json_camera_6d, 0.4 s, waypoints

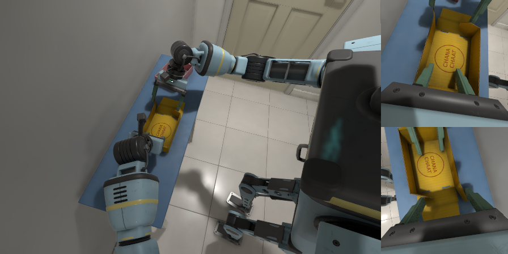R -101 -97 744, -33 79 52, -93 -36 -6, 98. L -136 39 691, 11 -12 99, 96 26 -8, 52. Base. Camera 635, 7 -52 -85
{"right": {"position": [-0.101, -0.097, 0.744], "rotation": [-0.141, 0.499, -0.855, -0.932, -0.358, -0.055], "gripper": 0.098}, "left": {"position": [-0.136, 0.039, 0.691], "rotation": [0.245, -0.959, -0.143, 0.963, 0.258, -0.075], "gripper": 0.052}, "base": [0.000, 0.000, 0.000]}

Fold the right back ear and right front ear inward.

{"right": {"position": [-0.119, -0.101, 0.747], "rotation": [-0.118, 0.505, -0.855, -0.924, -0.372, -0.093], "gripper": 0.101}, "left": {"position": [-0.137, 0.049, 0.704], "rotation": [0.242, -0.961, -0.132, 0.964, 0.254, -0.082], "gripper": 0.052}, "base": [0.000, 0.000, 0.000]}
